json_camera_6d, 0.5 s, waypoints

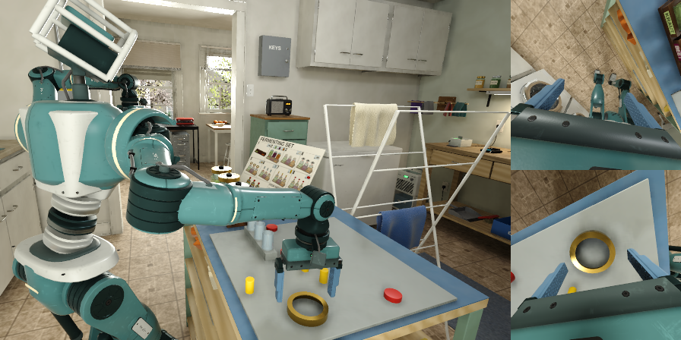R 110 267 634, -4 96 26, -98 1 -19, 110. L -498 -139 1182, -3 97 25, 87 15 -46, 110. Base. Camera 469, 3 -97 -25
{"right": {"position": [0.110, 0.267, 0.634], "rotation": [0.186, 0.265, -0.946, -0.982, 0.008, -0.191], "gripper": 0.110}, "left": {"position": [-0.498, -0.139, 1.182], "rotation": [0.488, -0.206, 0.848, 0.872, 0.151, -0.465], "gripper": 0.110}, "base": [0.000, 0.000, 0.000]}

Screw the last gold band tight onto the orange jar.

{"right": {"position": [0.112, 0.297, 0.641], "rotation": [0.186, 0.265, -0.946, -0.982, 0.008, -0.191], "gripper": 0.110}, "left": {"position": [-0.498, -0.139, 1.182], "rotation": [0.488, -0.206, 0.848, 0.872, 0.151, -0.465], "gripper": 0.110}, "base": [0.000, 0.000, 0.000]}
